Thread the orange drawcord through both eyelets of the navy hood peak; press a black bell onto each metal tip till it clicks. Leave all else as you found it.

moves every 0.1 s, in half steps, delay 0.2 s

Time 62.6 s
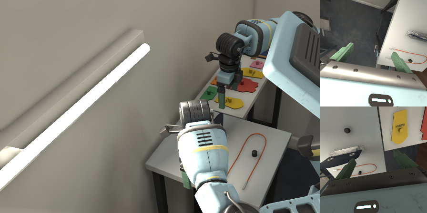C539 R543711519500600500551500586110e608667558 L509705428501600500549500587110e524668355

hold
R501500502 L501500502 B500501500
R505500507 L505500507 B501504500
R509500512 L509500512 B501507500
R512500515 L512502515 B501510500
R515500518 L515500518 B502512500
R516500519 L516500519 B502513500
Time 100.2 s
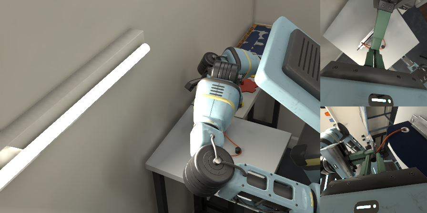C539 R530698482505526404499597526017e599705554 L531700478498596526600500505005e513662391

hold
hold
L501500497
hold
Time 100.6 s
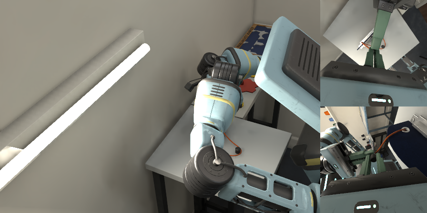C539 R530698482505526404499596526017e599705554 L531700477498596526600500505005e513662390

hold
R500500500
hold
hold
hold
R500500500
hold
hold
hold
R500500500500500500519
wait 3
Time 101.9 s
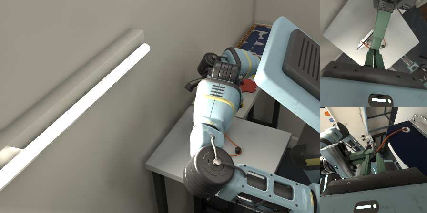C539 R530698482504526404499596526017e599705554 L531700477498597526600500505005e513662390

hold
hold
R498498507
R498492533
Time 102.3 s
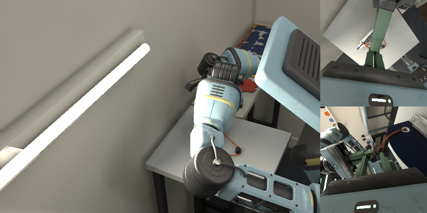C539 R530698482505526404499596526036e599705554 L531700477498597526600500505005e513662390

R496490560507506495504 L494496502500498500500
R490504573523524482500 L478484511499486498500
R487522572538540470500 L462480519497470499500
R489532560544546465500 L447504525496452500500
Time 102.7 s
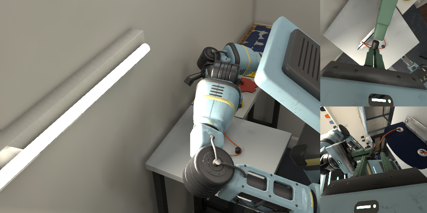C539 R529698493499533406507594533040e603701557 L529698478498597526600500509005e513661391

R491538549547548466500e539436523 L440538528495440498500
R492544544547550466500e532434515 L443572525497436497500
R493546543546548465500 L450594522497436497500
R495546543546548465500 L456602519497438497500
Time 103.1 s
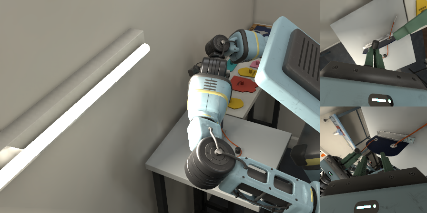C539 R527706505481565427545572552040e610688562 L517705484490598519587499549005e514662397

R497548542547548466500 L457598517497442499500e499528535
R498548539546550465500 L466582513497452499500
R502548538546550465500 L477564511497464499500
R502546538547548466500 L485546506497478499500
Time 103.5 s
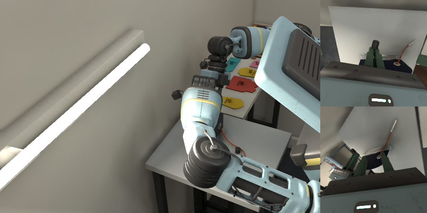C539 R527718515482592466583533546040e609676559 L508728488485598510556500583005e513669405

R503544535543544468500e459462456 L493532503500490500500
R504544526534534476500 L496526501
R505544517524524484500 L500524500
R502542510512512491500 L500524500500500500500
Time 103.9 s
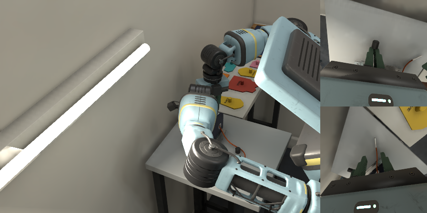C539 R527726521496600495596505527040e601669551 L506734488485598509550500587005e513673407

R501534502 L500522500
R500520500
R500504500500500500500 L500502500500500500521
hold
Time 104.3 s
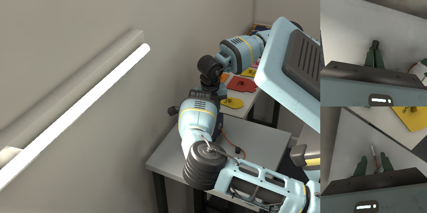C539 R528733522500600500598500521040e599671550 L506739488485598509550500587005e512675407

hold
hold
hold
hold
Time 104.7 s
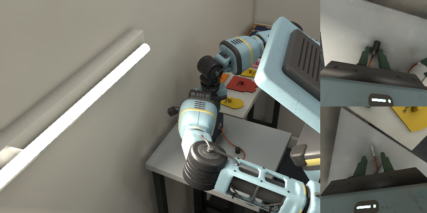C539 R528733522500600500598500521040e599671550 L506739488485598509550500587026e512675407

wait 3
L502500499
hold
hold
L499494498
L496474489
L492448480499500498514
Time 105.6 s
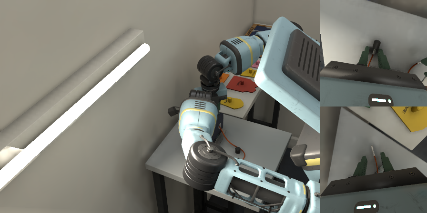C539 R528733522500600500598500521040e599671550 L506739488485598509550500587026e512675407

L497418471498500494500
L507400467494500491500
L518386469493500488500e516444485
L530388473490500485500
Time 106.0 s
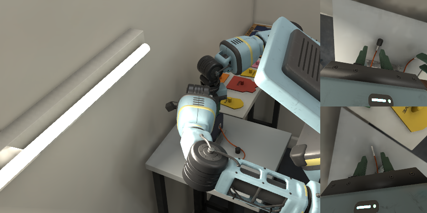C539 R528733522500600500598500521040e599671550 L506722482488599507550500587040e513668402

L552404473490500485500
R500502500 L577428472493500488500
L596474475495500493500
L606520484e504488494
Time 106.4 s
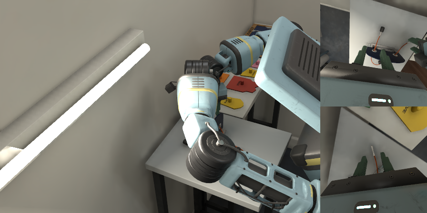C539 R528733522500600500598500521040e599671550 L515702477498600502550500587040e517658400

L598560498e501502508
L585582508e498516522
L569592516e498524533
L557588519
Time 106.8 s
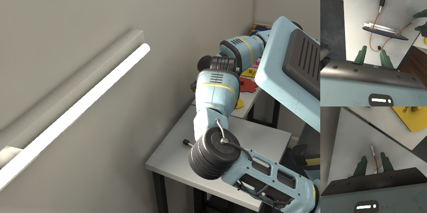C539 R528733522500600500598500521040e599671550 L536708475499600500550501587040e517658402

L538574515
L523558508
L508544503
L501534502
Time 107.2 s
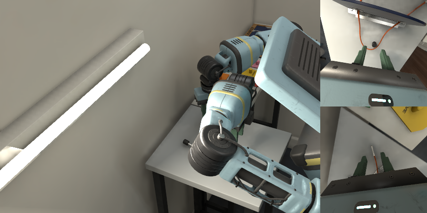C539 R528733522500600500598500521040e599671550 L547726478499600500550501587040e517664408

L500520500
L500506500
hold
hold
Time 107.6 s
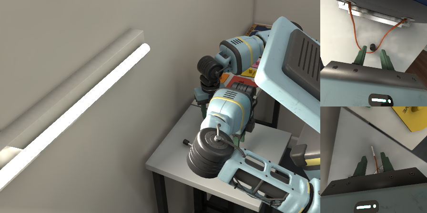C539 R528733522500600500598500521040e599671550 L547732478500600500550500587040e516666409

hold
R500512500500500500482 L500498500502484499494
R500524500500498500500 L499498498502468499500e504490499
R500526500 L497498497500454500500
R500520500 L497496499500442500500
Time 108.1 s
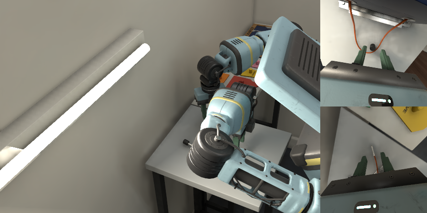C539 R528735522500600500598500521032e598672550 L547732478500600500542500591040e516665409

R500516500 L497496499500436500500e507480497
R500514500 L497496497500438500500
L499496498500446500500
L499502498500458500500
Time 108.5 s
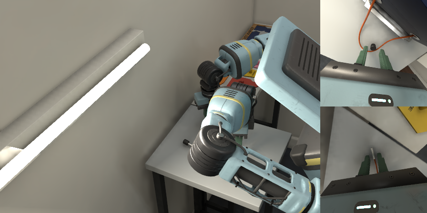C539 R528739522500600500598500522022e598674550 L546731478500600500501500600034e517662408

L497510499500476500500
L499518498500490500500
L500524500
L500524500e499504503
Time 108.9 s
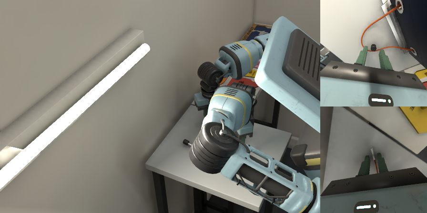C539 R528740522500600500598500522022e598674550 L546733477500600500474500597034e518661408

L500522500
L501518502
L500514500
R500504500500500500478 L498506501500500500466
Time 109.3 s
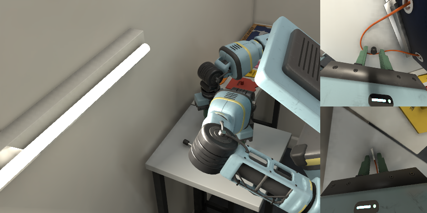C539 R528740522500600500598500522022e598674550 L546737477500600500474500597034e517663409

L498500501
hold
hold
R500498500 L500496500
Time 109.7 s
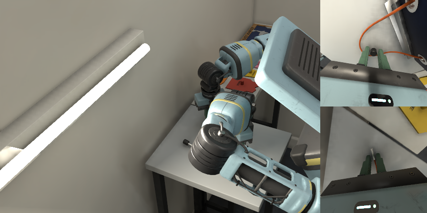C539 R528740522500600500598500522006e598674550 L546738477500600500474500597017e517663410

R500476500 L500472500
R499450498 L500448500
R499442498 L502444499
R502452499 L502454499
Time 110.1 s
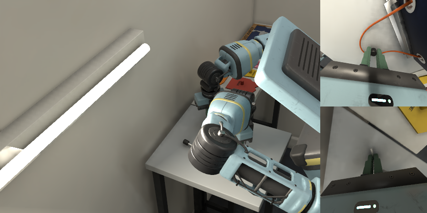C539 R527734522500600500598500522005e599672550 L546732477500600500474500597017e518661408

R500474500 L500474500
hold
hold
hold
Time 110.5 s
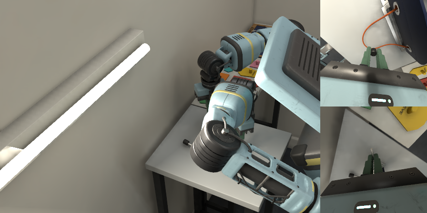C539 R528728522500600500598500522005e599669549 L546726477500600500474500597017e519658407

hold
R504488494501482502500e506488500 L491490504513510495500
R509472486502462506500 L482478509527522487500
R513458473503446507500 L474466510540534482500e466530423
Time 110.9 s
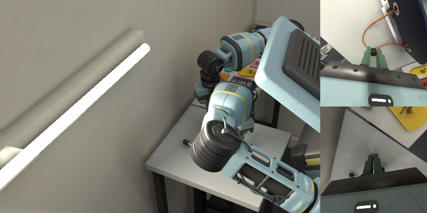C539 R528727522499600500596501527005e600669549 L546725478501600503477497597017e518659405

R515450468504434509500 L470458512548544479500
R515446468504426511500 L468452512551548478500
R517446467506424510500 L468450511553548475500
R518446465506426510500 L468448511554548474500
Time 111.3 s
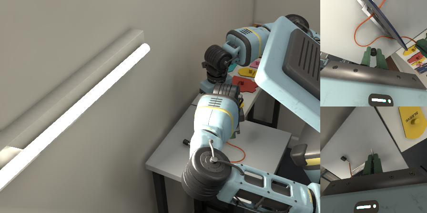C539 R531717515491600501573506568005e603664551 L540717480521592533503466594017e510669388

R518448463504426511500e516482502 L467448509555548476500
R520454462504424511500e519484505 L469448508553548477500
R523460459504424511500 L468448506553550477500
R525470454504426509500 L467450504555550476500
